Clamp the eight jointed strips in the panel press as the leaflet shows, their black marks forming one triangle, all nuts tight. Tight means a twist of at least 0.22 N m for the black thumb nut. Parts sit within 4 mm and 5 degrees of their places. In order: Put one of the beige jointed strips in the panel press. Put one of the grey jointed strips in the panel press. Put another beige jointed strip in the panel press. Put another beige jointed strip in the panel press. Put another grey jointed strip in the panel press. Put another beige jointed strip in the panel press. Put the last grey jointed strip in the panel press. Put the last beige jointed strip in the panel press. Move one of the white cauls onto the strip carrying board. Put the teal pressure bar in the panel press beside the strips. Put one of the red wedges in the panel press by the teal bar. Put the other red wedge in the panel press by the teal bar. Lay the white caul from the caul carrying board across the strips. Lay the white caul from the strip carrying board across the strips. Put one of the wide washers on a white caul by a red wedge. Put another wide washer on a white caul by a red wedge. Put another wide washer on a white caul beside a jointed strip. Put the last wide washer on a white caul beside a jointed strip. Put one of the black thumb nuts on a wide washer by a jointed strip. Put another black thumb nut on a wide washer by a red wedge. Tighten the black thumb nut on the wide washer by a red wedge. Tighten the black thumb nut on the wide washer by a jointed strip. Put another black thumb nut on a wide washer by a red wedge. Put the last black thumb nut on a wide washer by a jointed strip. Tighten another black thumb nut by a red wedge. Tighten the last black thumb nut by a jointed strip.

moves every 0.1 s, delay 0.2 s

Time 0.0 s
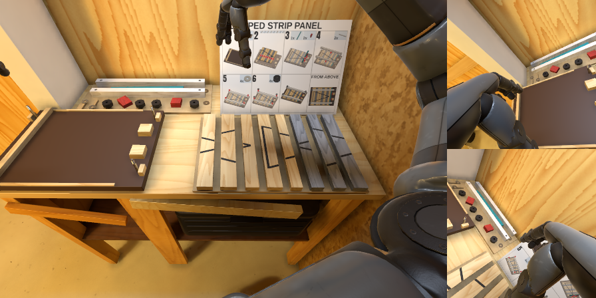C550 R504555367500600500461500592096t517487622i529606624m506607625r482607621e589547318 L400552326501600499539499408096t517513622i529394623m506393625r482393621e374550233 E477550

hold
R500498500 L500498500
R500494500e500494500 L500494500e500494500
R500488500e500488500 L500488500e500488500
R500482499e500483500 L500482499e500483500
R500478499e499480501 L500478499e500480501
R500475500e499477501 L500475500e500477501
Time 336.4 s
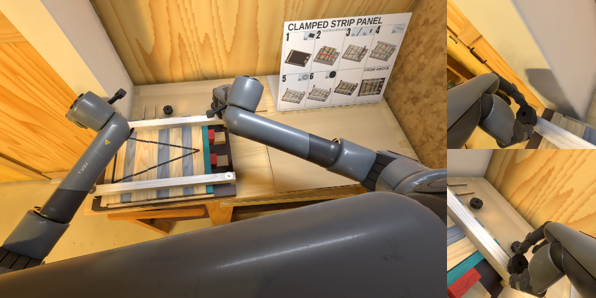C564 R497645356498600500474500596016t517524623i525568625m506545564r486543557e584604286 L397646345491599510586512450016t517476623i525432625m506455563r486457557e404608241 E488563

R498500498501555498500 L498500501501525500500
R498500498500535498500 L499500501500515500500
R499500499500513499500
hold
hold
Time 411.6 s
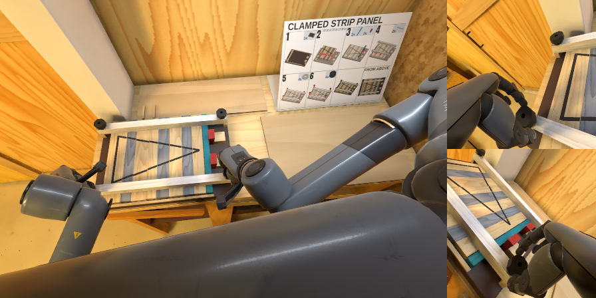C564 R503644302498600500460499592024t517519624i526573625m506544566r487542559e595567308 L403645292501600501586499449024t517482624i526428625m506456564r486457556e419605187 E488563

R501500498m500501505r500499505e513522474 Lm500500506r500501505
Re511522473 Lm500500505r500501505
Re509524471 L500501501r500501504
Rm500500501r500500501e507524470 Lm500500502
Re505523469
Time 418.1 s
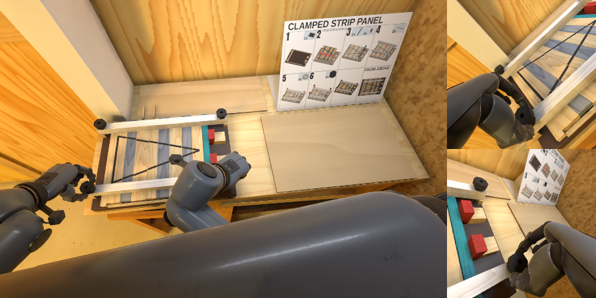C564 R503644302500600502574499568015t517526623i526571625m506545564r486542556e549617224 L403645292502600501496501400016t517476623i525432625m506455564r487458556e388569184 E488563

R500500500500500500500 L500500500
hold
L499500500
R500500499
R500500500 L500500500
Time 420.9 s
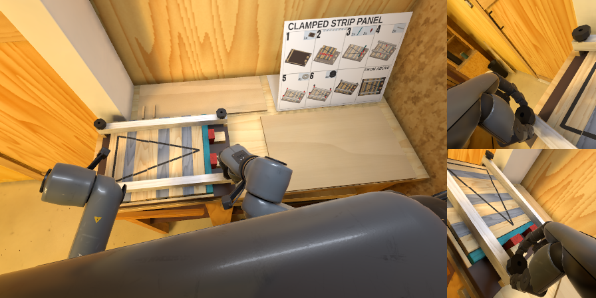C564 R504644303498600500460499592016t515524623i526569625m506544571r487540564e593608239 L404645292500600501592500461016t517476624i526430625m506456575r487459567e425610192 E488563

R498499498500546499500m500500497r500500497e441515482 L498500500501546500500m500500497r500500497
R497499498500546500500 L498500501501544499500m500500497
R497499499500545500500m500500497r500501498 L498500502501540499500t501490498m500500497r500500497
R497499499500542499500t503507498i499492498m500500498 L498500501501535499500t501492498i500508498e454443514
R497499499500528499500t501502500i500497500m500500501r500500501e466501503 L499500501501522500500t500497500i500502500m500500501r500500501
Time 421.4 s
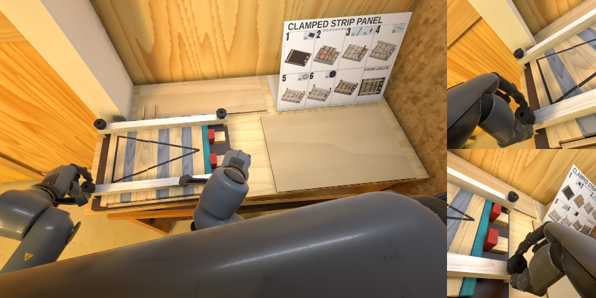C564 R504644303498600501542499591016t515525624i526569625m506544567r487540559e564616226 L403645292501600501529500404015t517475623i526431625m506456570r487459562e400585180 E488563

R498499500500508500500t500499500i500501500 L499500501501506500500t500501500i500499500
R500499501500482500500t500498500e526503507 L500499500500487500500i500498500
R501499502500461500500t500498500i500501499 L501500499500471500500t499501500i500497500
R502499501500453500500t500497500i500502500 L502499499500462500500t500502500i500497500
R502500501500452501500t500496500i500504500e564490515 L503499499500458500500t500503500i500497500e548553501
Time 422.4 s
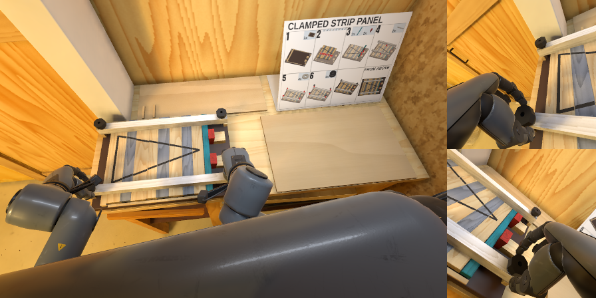C564 R503644303499600501482499598024t515519623i526575625m506544567r487540560e586611236 L403645292502600502575500433022t516480624i526426625m506456570r487459562e417602184 E488563

R500499501500467501500t501505500i499495500 L503500501498455500500e532528548
R500500501499479501500t501500500i500499500 L501500501498472500500t500499500i500502500r500500501
R500500501499494501500t500503499i500496499m500500499r500500499 L500500500499492500500t501496499i500506498m500500499r500500499
R500499499500513501500t500507498i499493498m500500497r500500497 L499500498500518501500t501493498i499510497m500500497r500500497
R500499497500529500500t500510498i499491498 L498500497500539501500
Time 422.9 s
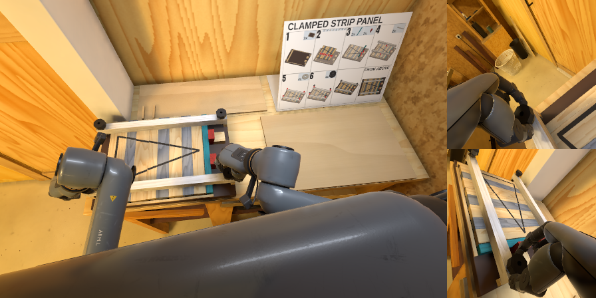C564 R503644303498600499425499567018t517523624i526570625m506544575r487540567e605598253 L404645291501600501600499505017t517475624i526428625m506456575r487459567e435617204 E488563

R500499497500538500500t501508499i499493499m500500497r500500497e463529461 L498500498500548500500t500493498m500500497r500500497e461469453
R499499497501543500500t503508499i500492498m500500497r500500497 L498500499501549500500m500500497r500500497
R499499498501546499500i499491498m500500497r500500497e447526466 L498500499501549500500t499492498i499509498m500500497
R498499498500548499500t503510498i499489497m500500497r500500497 L498500500501548500500m500500497r500500497
R498499498500549499500t503510498m500500497r500500497 L497500500501546499500
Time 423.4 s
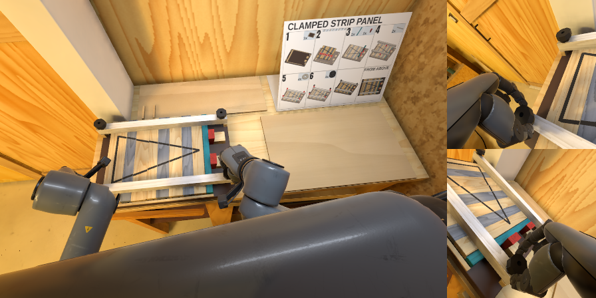C564 R504644303497600500460499592016t515524623i526569625m506544571r487540563e591609238 L404645292500600500588500452015t517475623i526430624m506456571r487459563e421606188 E488563

R497499498500549499500e436513484 L497500501501543499500t501491499m500500497r500500497e450445492
R497499498501549499500m500500497r500501497 L497500501502540500500
R497499499501545500500t502508499i499492498m500500498r500501499 L497499502502535500500t501493499i500506499
R497499499500529500500t501503500i500497500m500500501r500500501 L498499502501522499500t500498499i500502500m500500501r500500501
R498499500500508499500t500499500i500501500 L498500501500506499500t499500499i500499500m500500502
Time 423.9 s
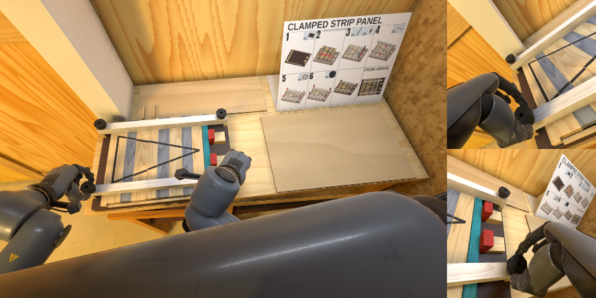C564 R504644302499600502555499583016t515524623i526569625m506544567r487541559e559617226 L403646292502600501515501401015t517475623i526431624m506456566r487459559e395579180 E488563

R499499501500482500500t501498500 L499500500500486500500t499501500i500498500
R501499502500461500500t501497500i500501500e550501507 L500500499500470500500t499501500i500498500
R503500501500453500500t500497500i500502500 L502499499500462500500
R503500501500452500500t500497500i500502500e564491516 L503498500499459501500e549554502
R501500502499452501500 L502499500499456501500
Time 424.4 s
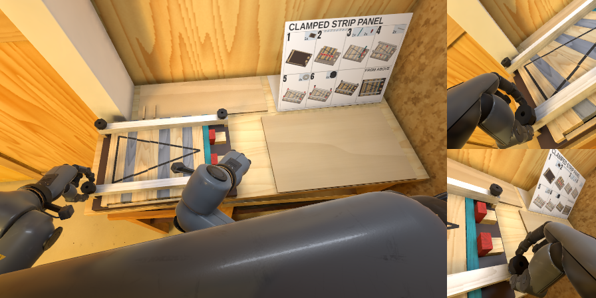C564 R504644303500600502552499586019t516523623i526571625m506544568r487541559e561617226 L403646292503600501518501402018t516477623i526428625m506456568r487459559e398580180 E488563

R499500503499452501500 L501500500499453500500e546547523
R499499502500454501500m500500502r500500502 L501500500499451500500
R500499502500456501500t502503500i500497500m500500507r500500507 L502500500499451501500t501498500i500502500m500500507r500500507
R500500502500460501500t501505500i499495500e542471541 L503500501499452500500i500504500e537534547
R500500502500467501500m500500505r500500505 L503500502499455500500t501500500i500501500r500500506
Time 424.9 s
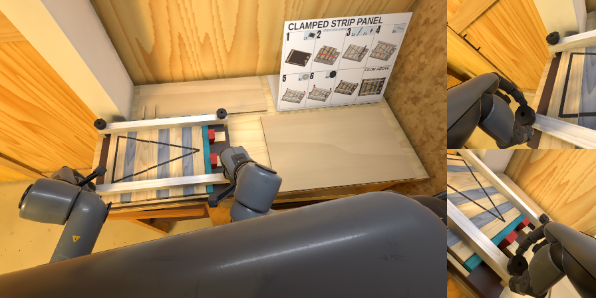C564 R504644303498600500465499594022t515520623i526573625m506544568r487541560e592609238 L404645291501600501585499448019t516477623i526428625m506456568r487459560e423607188 E488563

R500500502499479501500t500502500i500498499 L501500501499471500500t500497500i499504499m500500501r500500501
R500499501499494500500t501505499i500494498m500500498r500500499 L500500500499492500500t500493499i499508498m500500497r500500497
R500499498500513500500t501509498i499491497m500500497r500500497 L499500498499518500500t500491498i499510498r500500497
R500499497501529500500 L498500497500539501500t500494499i499507499m500500497r500500497e468479460
R500499497501538500500t501510498i499491498m500500497r500500497 L498500497501547501500t501492499i499508499m500500497r500500497
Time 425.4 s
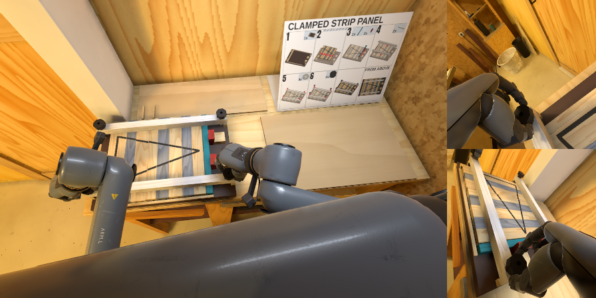C564 R503644303498600499425499567018t517523624i526569624m506544574r487540566e605598252 L404645291500600501600499505016t517475623i526429624m506456574r487460565e436617204 E488563

R499499497500542500500m500500497r500500497e455527461 L498500498501549500500m500500497
R499499498500546500500m500500497 L498500500501549499500t500491498i499510498m500500497r500500497
R499499498500548499500t503508499m500500497r500500497e441522472 L498500500501548500500t500490498m500500497r500500497e454452471
R498499498500549499500 L497500500501546500500
R497499498501549499500m500500497r500500497 L497500501501543499500i499510498m500500497r500499498
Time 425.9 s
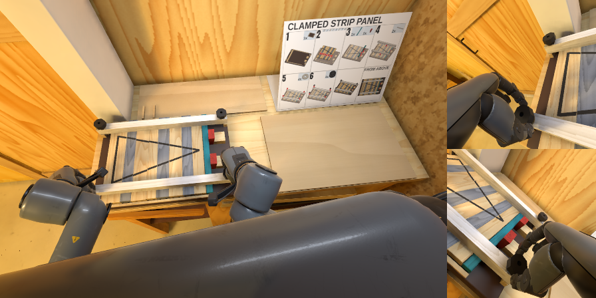C564 R504644303497600500485499599016t515525623i526569624m506544569r487541562e585611233 L404645292501600500572500430015t517474623i526430625m506456569r487460561e416601184 E488563

R497499498501549499500e435508489 L498500502501540499500
R497499499500546500500t504509498m500500497r500501498 L498500502501535499500
R497499500500529500500 L498500502501521499500m500499498r500499499
L498500501501507500500
Rt504508499i499490498m500501499r500501499
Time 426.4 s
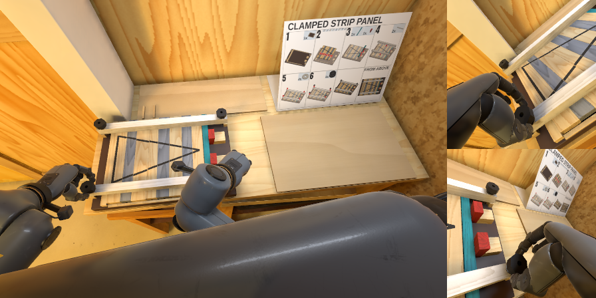C564 R504644302499600502562499579016t515525623i526569625m506544566r487541558e552617225 L403645292502600500508500400015t517474623i526430625m506456565r487459558e391573182 E488563

hold
hold
hold
R498499501500501500500t502504499i500495499 Lt501494499i500505499
R499499501500498500500t500499500i500499500 L498500501500499500500t499500500i500501500
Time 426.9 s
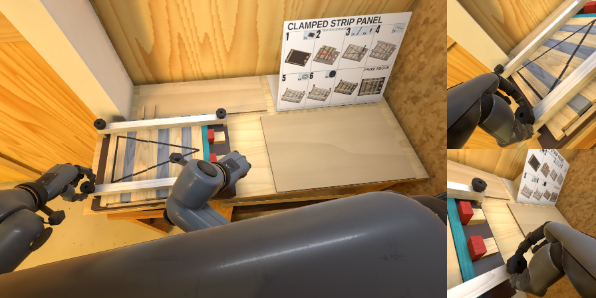C564 R503644302500600502574499567016t516525623i526569625m506545564r487542557e549617225 L403645292502600501496501400015t517475624i526431625m506455563r487458557e388570183 E488563

R499499502500481500500i500501500 L499501501500486500500t500501500i500499500
R499500502500462500500t500498500i500502500e550500506 L499501500500472500500t500502500i500498500
R501500501500453500500t500498500i500502500 L502499499500464500500t500502500i500497500e546551491
R503500501499452500500t500497500i500503500 L504498499499461500500t500502500i500497500
R502500501499453501500t500497500 L503499500499457501500t500503500i500497500
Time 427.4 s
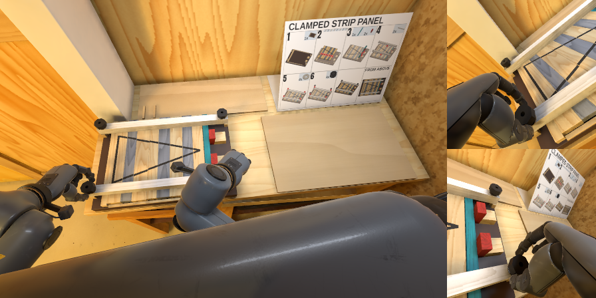C564 R504644303500600502552499585019t515523624i526571625m506545564r486542557e560617226 L403646292502600501517501401018t516477624i526429625m506455563r487458557e398580180 E488563

R501500502500453501500i500501500e561481525 L501500500499455501500
R500500502500454501500t501498500m500499505r500499504 L501500500499453500500i500500499m500501503r500501502
R500500502500456501500t502504500i500497500m500499511r500498510 L501500500499452500500t501496500i500504500m500501512r500502510e539539538
R500500502500460501500t501506500i499494500 L502500501499453500500t501494500i500505500m500501511
R500500502499466501500 L503500501499457500500
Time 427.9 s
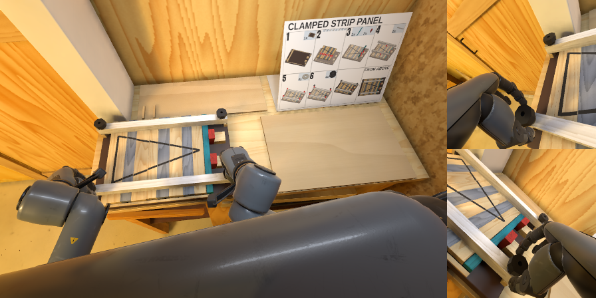C564 R504644303499600501475499597023t515520624i526574625m506545564r487542557e591609238 L403645291501600501577500436023t516480624i526425625m506455563r487458557e422606187 E488563

R500499502499479501500t500502499i500497499 L502500501499472500500t500499500i500501500r500500502
R500499501500494500500t501505499i500494498m500500498r500500498 L500500500499492501500t500497499i500505499m500500499r500500499
R500499499500513500500t501509498i499491497m500500497r500500497 L498500498499517501500t500493498i499509498m500500497r500500497e483491482
R500499497500529500500 L498500497500538500500t501491498i499511498
R500499497500539500500t501511498i499491498m500500497r500500497 L498500498501546500500m500500497r500500497
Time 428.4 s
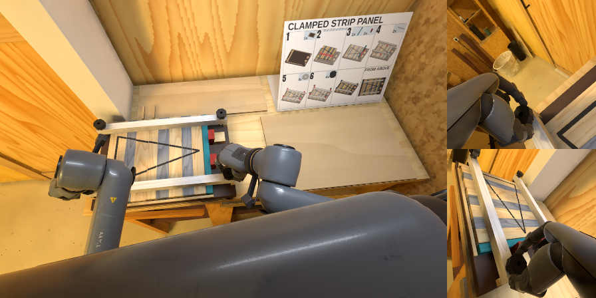C564 R503644303498600499426499567018t517523623i526570625m506544574r487540566e605599251 L404645291501600501600499500017t517475624i526428625m506456575r487460567e436617202 E488563

R499499497501543500500t502510498m500500497r500500497e454527462 L498500499501548500500t500490498i499510498m500500497r500500497e459463458
R499499498501545499500m500500497 L498500499501548500500m500500497r500500497
R499499498500547499500m500500497r500500497 L498500500501547500500m500500497r500500497
R498499498500548500500e438516479 L497500500501544500500
R498499498501548499500m500500497r500501497 L497500501501541499500m500500497r500500497
